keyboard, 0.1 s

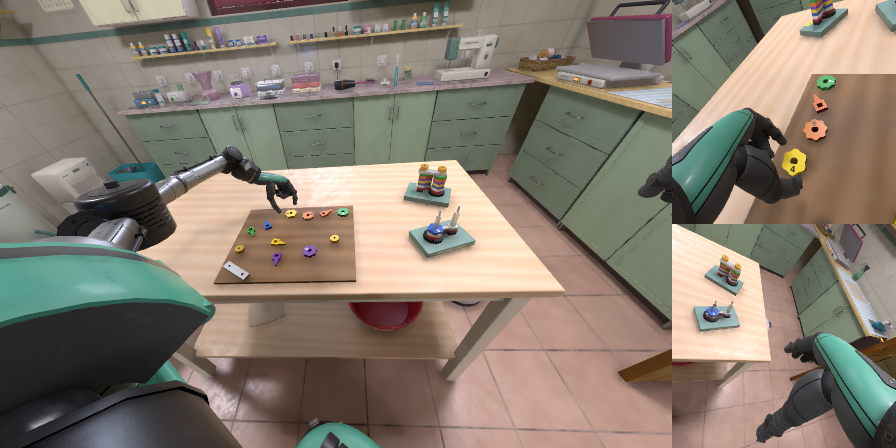R 288 147 147, 0 100 0, 56 0 83, 96, tips 15 -12 123, 21 106 124, 4 106 125, -13 107 122, -28 104 102. L -203 439 618, 18 96 -19, -75 1 -66, 30, tips 15 -15 124, 15 -78 126, 6 -43 74, -10 -40 66, -22 -40 59. Base. Head 34 34. Camera 1291, -5 65 75, 100 8 0

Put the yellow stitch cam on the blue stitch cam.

L> x1
